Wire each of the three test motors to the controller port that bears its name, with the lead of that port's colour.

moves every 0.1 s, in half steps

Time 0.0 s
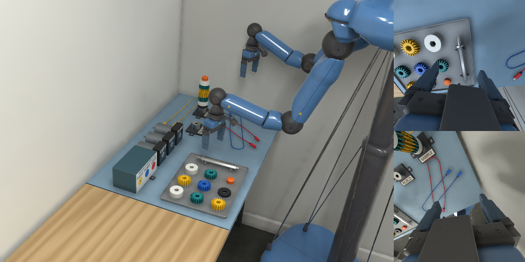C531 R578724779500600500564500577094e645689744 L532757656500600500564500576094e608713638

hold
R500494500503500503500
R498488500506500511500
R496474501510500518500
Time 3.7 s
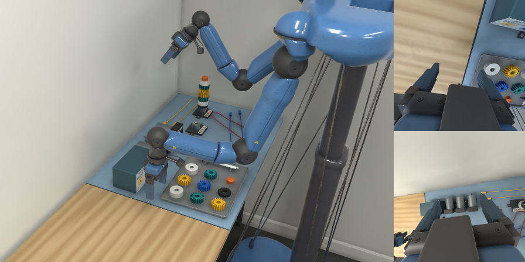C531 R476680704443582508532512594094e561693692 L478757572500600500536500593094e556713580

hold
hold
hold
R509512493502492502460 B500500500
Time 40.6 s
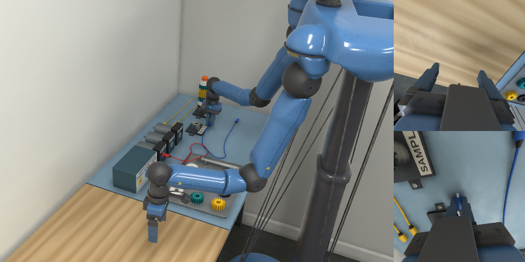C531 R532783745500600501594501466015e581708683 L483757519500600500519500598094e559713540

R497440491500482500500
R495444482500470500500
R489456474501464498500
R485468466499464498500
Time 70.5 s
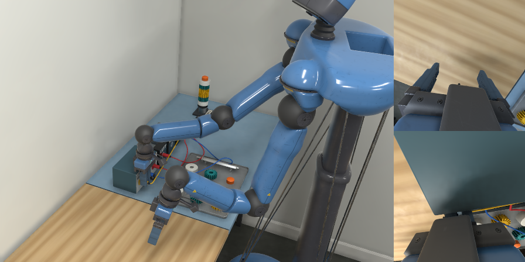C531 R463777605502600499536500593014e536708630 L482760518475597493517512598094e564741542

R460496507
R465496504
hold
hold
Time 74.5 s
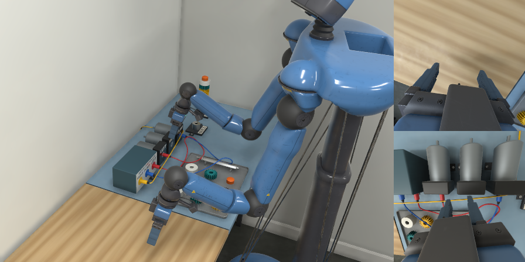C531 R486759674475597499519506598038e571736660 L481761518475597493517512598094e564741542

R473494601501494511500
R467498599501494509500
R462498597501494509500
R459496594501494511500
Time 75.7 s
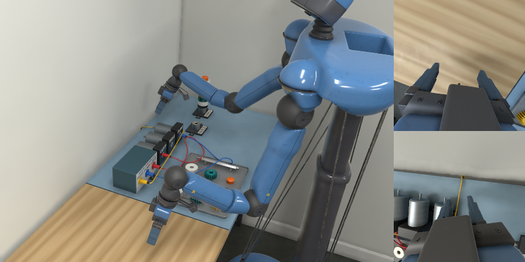C531 R465760729458590494505509599038e554720687 L481761518475597493517512598094e564741542

hold
hold
R483516501502504499488
R464534501507508498500
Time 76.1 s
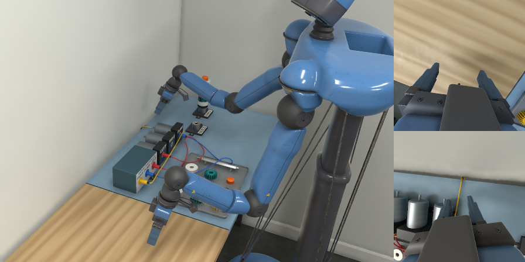C531 R463762729457590496506508600038e554720687 L482761518475597493517512598094e564741542

R451548502509512497500
R451556504512514495500
R462560501509510497500
R475556499504506499500
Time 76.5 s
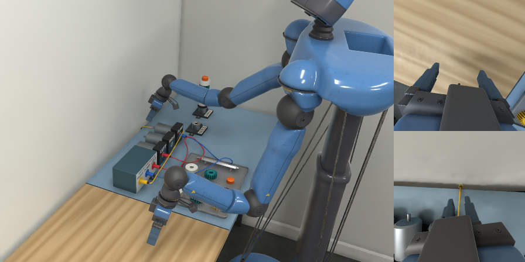C531 R454772729460591505514501599026e546713687 L481761518475597493517512598094e564741542

R488548498
R494538498
R499530498
R499522498
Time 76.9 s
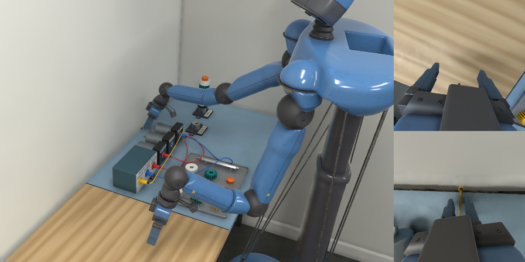C531 R451783729460591506516500599026e543709688 L481761518475597493517512598094e564741542

R501514498
R500504500
hold
hold
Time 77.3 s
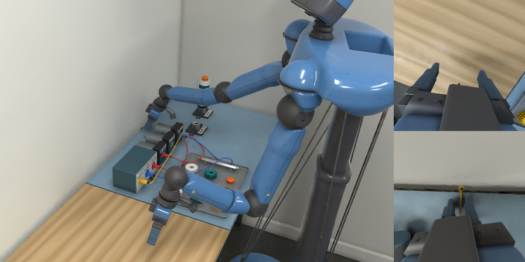C531 R451785729460591506516500599026e542708688 L481761518475597493517512598094e564741542

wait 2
R500500500500500500495
hold
R500498500
hold
R500500500500500500495
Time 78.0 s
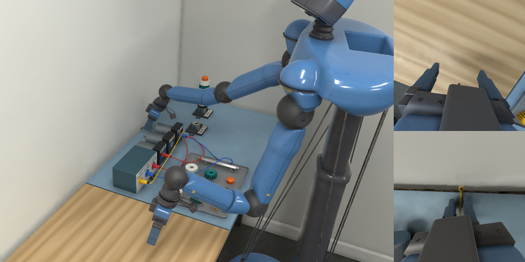C531 R451785729460591506516500599017e542708688 L481761518475597493517512598094e564741542

hold
R500498500500500500495
hold
R502500499500500500496
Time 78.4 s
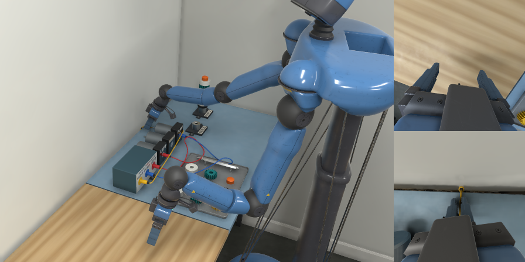C531 R451785729460591506516500599007e542708688 L481761518475597493517512598094e564741542

hold
R500500500500500500497
hold
hold
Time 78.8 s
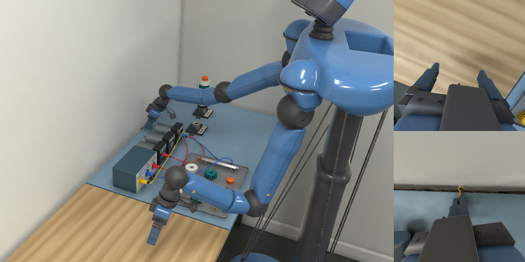C531 R451785729460591507516500599004e542708688 L481761518475597493517512598094e564741542

hold
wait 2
R500486500
R500474500
R501468498
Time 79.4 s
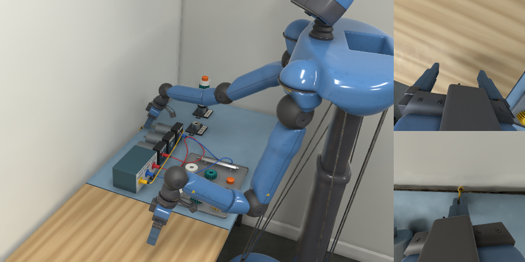C531 R451782729460591507516500599004e543709687 L481761518475597493517512598094e564741542

R501466498
R500466500
R499470502
R497482501
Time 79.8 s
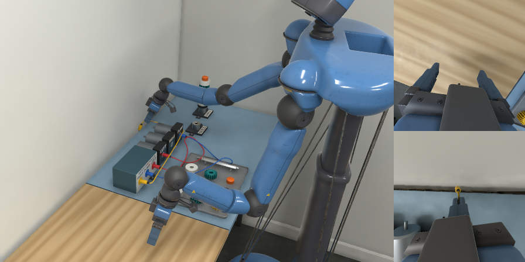C531 R451775729460591506516500599004e544711687 L482761518475597493517512598094e564741542

hold
hold
hold
hold
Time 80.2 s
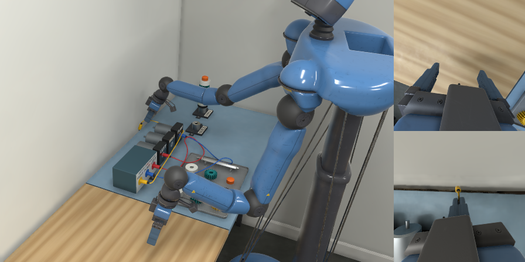C531 R451775729460592506516500599004e544711687 L481761518475597493517512598094e564741542

R506480502
R514462502
R529452503
R541448502500502500500
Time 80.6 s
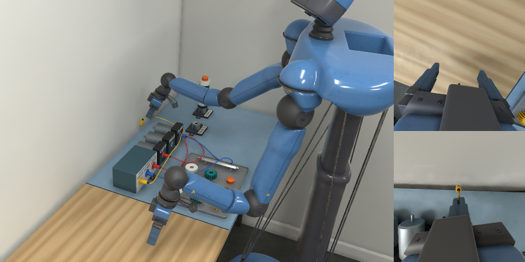C531 R454768729460591507516500599004e547715686 L481761518475597493517512598094e564741542

R557454505500514500500
R569462509501526498500
R573474508499532497500
R571482507499534498500
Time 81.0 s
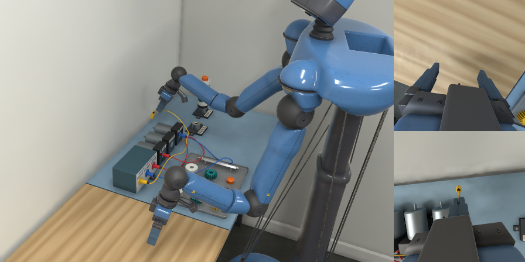C531 R468759730462591513532500595004e557724682 L481761518475597493517512598094e564741542

R571486507499536497500
R572488510500538500500
R575490508500538500500
R574492504499538497500
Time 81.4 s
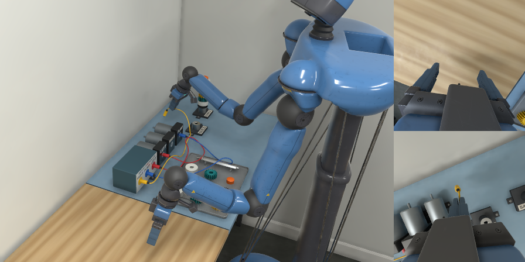C531 R482757732466592522554500584004e566731678 L481761518475597493517512598094e564741542

R575496502499536498500
R575498502501536498500
R573502501501536498500
R573504500498536499500
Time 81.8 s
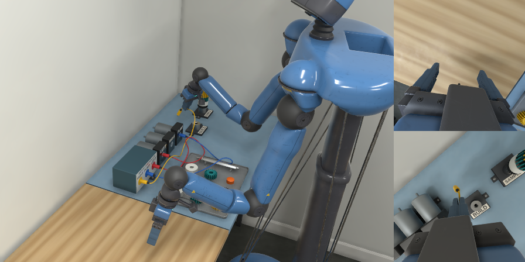C531 R500756732475592531577500564004e575735674 L481761518475597493517512598094e564741542

R574504498498536499500
R575506496500538500500
R575506496501538498500
R573506495499536497500
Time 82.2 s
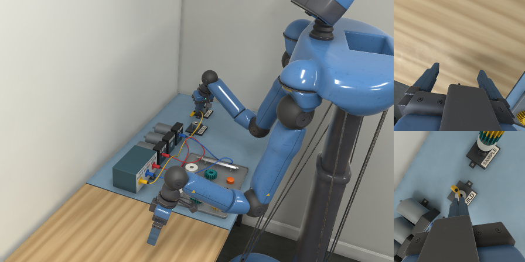C531 R517757732485592536592500540004e583739669 L481761518475597493517512598094e564741542

R573506495498536499500
R573508495500536500500
R575510496501536498500
R573512493498536499500
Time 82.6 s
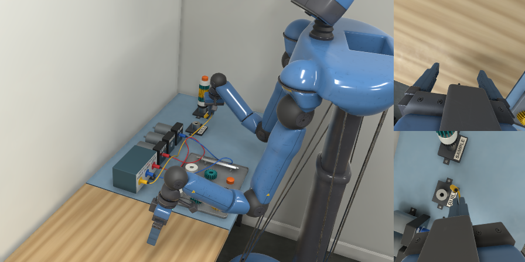C531 R533759731495592538599500513004e591741664 L481761518475597493517512598094e564741542

R571520495498536499500
R566530495498536499500
R556546494500530500500
R544560495500524500500
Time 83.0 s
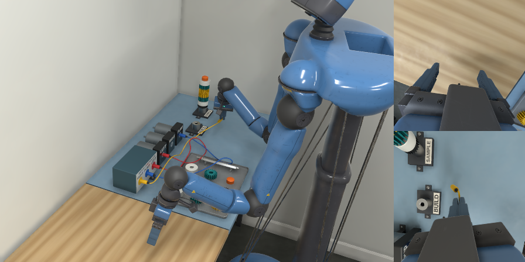C531 R547766729505593537599500487004e599743658 L481761518475597493517512598094e564741542

R528564496501514498500
R516560495
R508550494500500500500
R504540495
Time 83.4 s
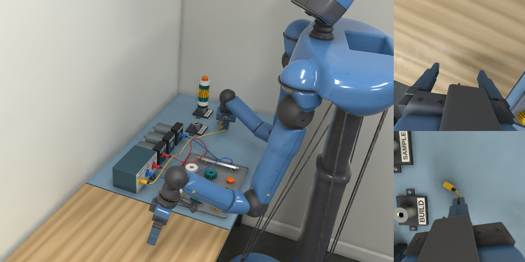C531 R551779728508593537598500481004e604743654 L481761518475597493517512598094e564741542

R501532496
R499524496
R499512497
hold
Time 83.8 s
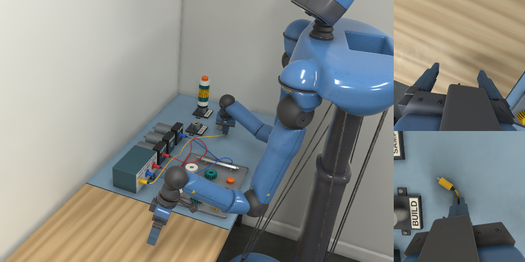C531 R552784728508593537598500481004e605743652 L481761518475597493517512598094e564741542

hold
hold
R500498500500500500534
hold
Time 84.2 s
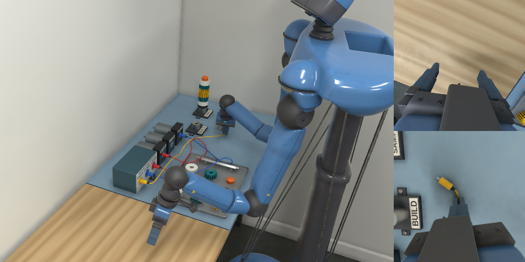C531 R552784727507593537598500481004e605743652 L481761518475597493517512598094e564741542

hold
hold
hold
hold
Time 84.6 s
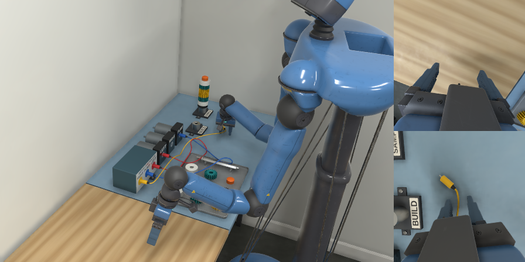C531 R551784727507593537598500481038e605743653 L481761518475597493517512598094e564741542

hold
hold
R499474502500498500500
R500450506498494501500
R498450512494484500500
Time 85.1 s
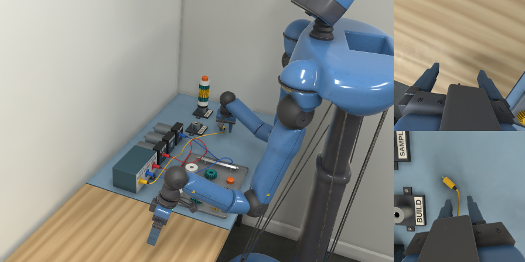C531 R551779728506593536599500483038e604743653 L481761518475597493517512598094e564741542

R495462517491472501500
R495470524489466501500
R494478527487466500500
R492486531488466498500
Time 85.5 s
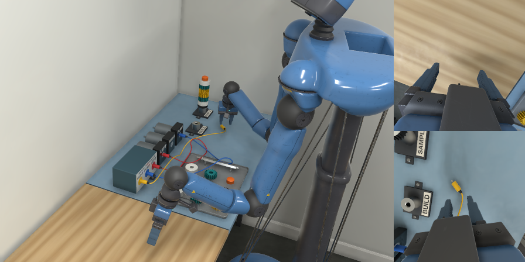C531 R550772733498596529600500506038e600743658 L481761518475597493517512598094e564741542

R494490532488464498500
R496492532488464498500
R496496532490468497500
R496504528492474498500
